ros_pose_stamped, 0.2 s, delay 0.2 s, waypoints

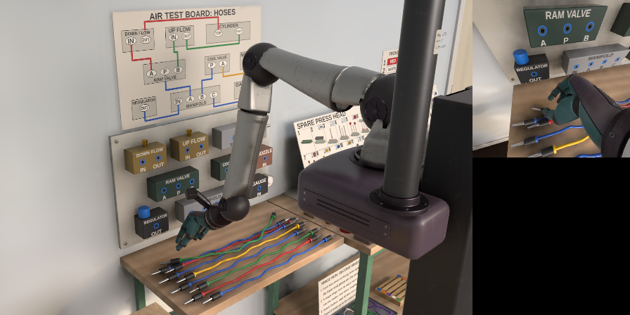R 578 142 916, 31 50 -81, 85 -52 0, 9, tips 15 30 124, 16 64 125, 7 44 74, -10 40 66, -21 39 59. Base. Camera -405 790 1604, 71 -61 -35, -66 -75 0
pose: {position: {x: 0.5777, y: 0.1415, z: 0.9159}, orientation: {x: -0.829, y: -0.464, z: -0.272, w: 0.152}}
gripper: {position: 0.0089}
thumb: {thumb_x: 0.0153, thumb_y: 0.0299, thumb_z: 0.1241}
index: {index_x: 0.0155, index_y: 0.0641, index_z: 0.1253}
middle: {middle_x: 0.0065, middle_y: 0.0436, middle_z: 0.0744}
ring: {ring_x: -0.0099, ring_y: 0.0402, ring_z: 0.0658}
little: {little_x: -0.0210, little_y: 0.0387, little_z: 0.0591}
base: {forward: 0.0000, left: 0.0000, turn_left: 0.000}

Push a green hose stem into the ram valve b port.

pose: {position: {x: 0.5802, y: 0.1453, z: 0.8968}, orientation: {x: -0.811, y: -0.493, z: -0.269, w: 0.162}}
gripper: {position: 0.0092}
thumb: {thumb_x: 0.0155, thumb_y: 0.0297, thumb_z: 0.1242}
index: {index_x: 0.0157, index_y: 0.0641, index_z: 0.1256}
middle: {middle_x: 0.0065, middle_y: 0.0435, middle_z: 0.0744}
ring: {ring_x: -0.0100, ring_y: 0.0402, ring_z: 0.0659}
little: {little_x: -0.0207, little_y: 0.0387, little_z: 0.0584}
base: {forward: -0.0001, left: -0.0001, turn_left: 0.000}
